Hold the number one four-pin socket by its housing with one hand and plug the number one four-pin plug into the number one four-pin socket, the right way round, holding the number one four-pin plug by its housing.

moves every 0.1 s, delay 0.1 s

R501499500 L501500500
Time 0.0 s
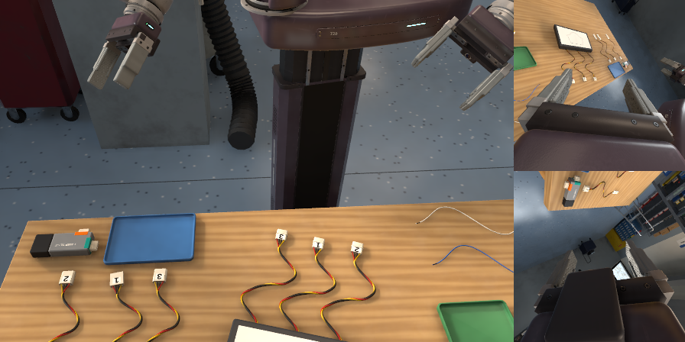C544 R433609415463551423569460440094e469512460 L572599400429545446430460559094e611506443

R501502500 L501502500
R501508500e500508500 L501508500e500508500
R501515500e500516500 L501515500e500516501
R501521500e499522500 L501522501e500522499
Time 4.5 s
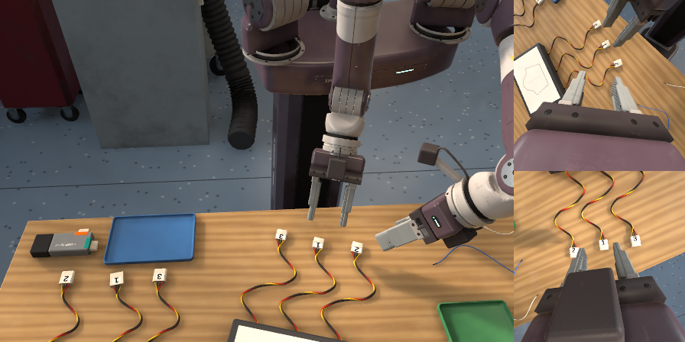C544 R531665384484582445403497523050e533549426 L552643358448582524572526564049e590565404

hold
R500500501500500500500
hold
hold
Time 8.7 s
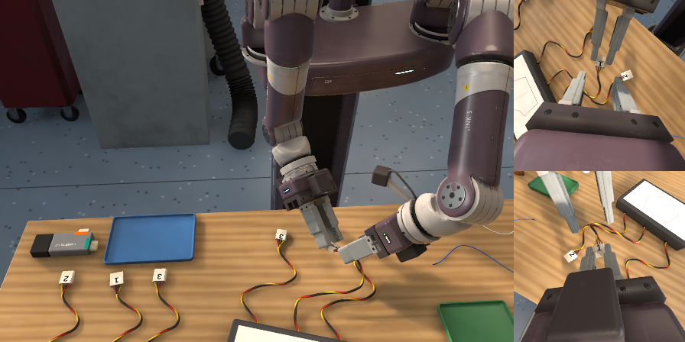C544 R533665371537556426422476443020e511564410 L540658362449583524573527563049e583573405

R501498500499497500500 L500500502
hold
hold
L497504503499501500495
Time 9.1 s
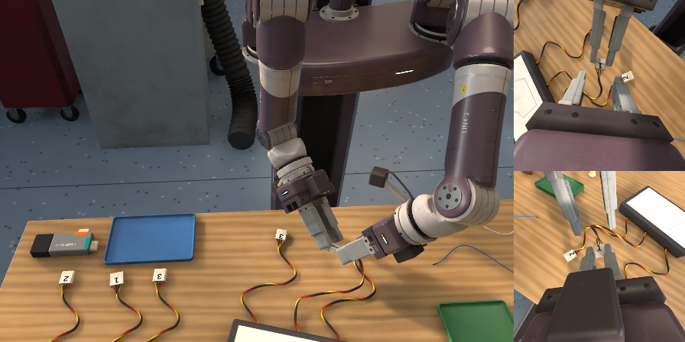C544 R533665370542554427426474438020e508565409 L539659362449583523573527563049e582574405

L493509506499501499487
L491512507499501499500
L491513507499501500497
L493510505
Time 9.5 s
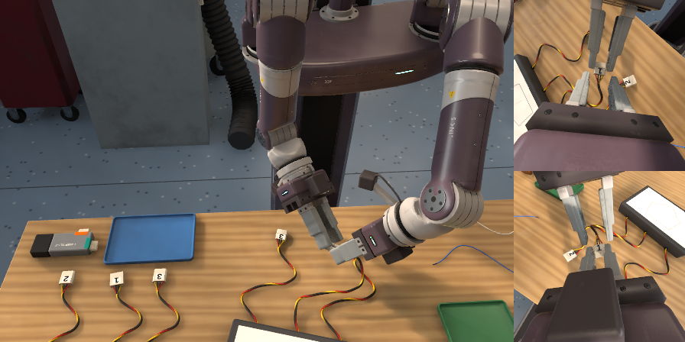C544 R533665370542555427426474438020e508565409 L536664364450584523574527561033e580576405

L496507504
hold
L500500501
L500499501
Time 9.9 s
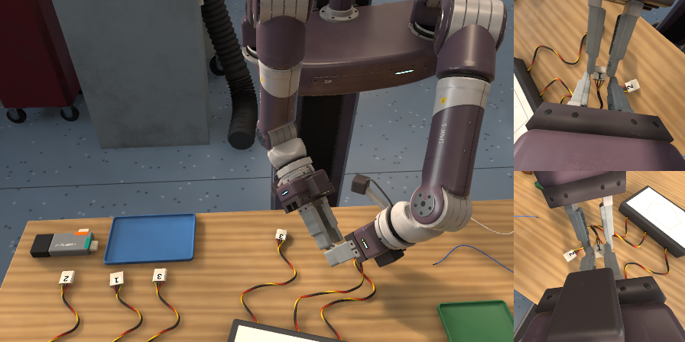C544 R533665370542555427426474438020e508565409 L534667365450584523574527561033e579578405

L500499501500500500467
L501499501
hold
R500499501
hold
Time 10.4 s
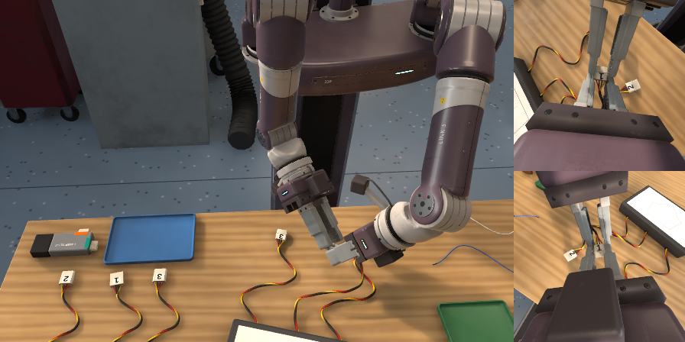C544 R533665370542555428426474438020e508565409 L534667365450584523574527561021e579578405

hold
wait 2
R500499501500500501526
hold
hold
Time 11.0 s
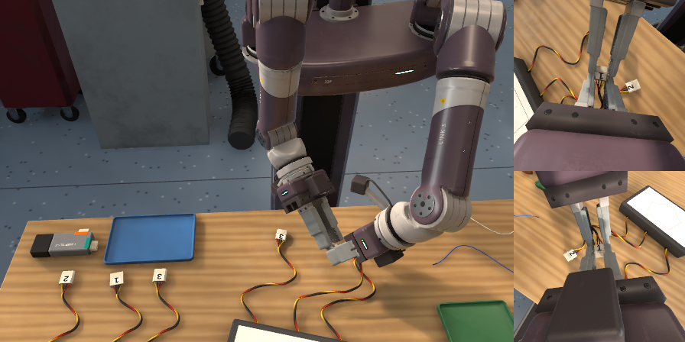C544 R533665370542555428426474438032e508565409 L534667365450583523574527561020e579578405

R501499501
hold
R501498502
R498495505
R494491509500501500500
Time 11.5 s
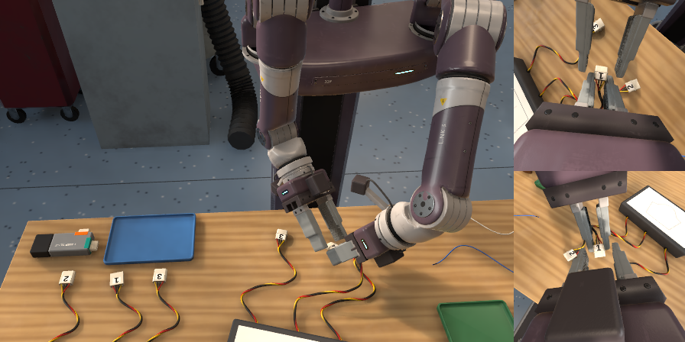C544 R533665371542555428426474438046e508564409 L534667365450584523574527561020e579578405

R486490509501502499500
R476492504502503499500
R465497495504504500500
R455503488506506500500
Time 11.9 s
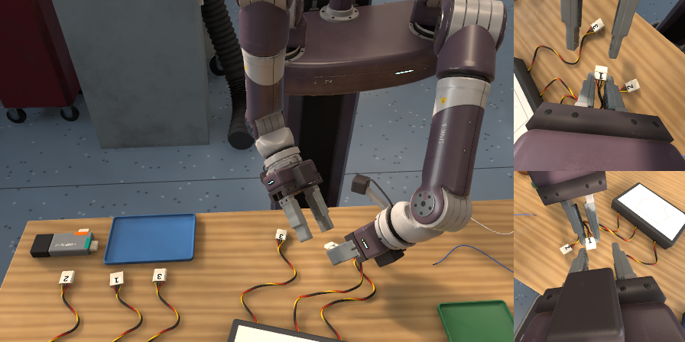C544 R526662373540556427424476439046e502560411 L534667365450584523574527561020e579578405

R448506485507507499500
R444506489507508499500
R443503496508509500500
R443500504509509500500
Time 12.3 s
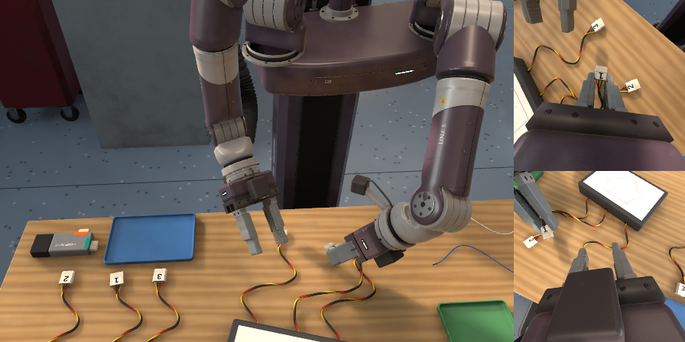C544 R505664367534562429419482445046e486559412 L534667365450584523574527561020e579578405

R442500507509509500500
R442501506509510500500
R442502502510510500500
R443502497509510500500
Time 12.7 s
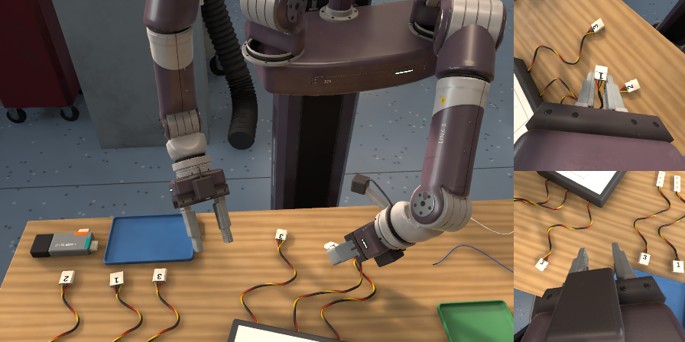C544 R477664369525572435411491456046e472555416 L534667365450584523574527561020e579578405

R443503495509509500500
R442504495509509500500
R443504495509509500500
R446503495508509500500
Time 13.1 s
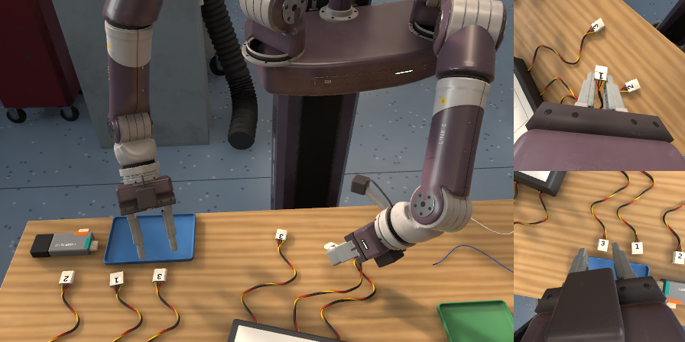C544 R452667366518580442406497467046e461555417 L534667365450584523574527561020e579578405

R455502496507508500500
R469501497505506500500
R482500499
hold
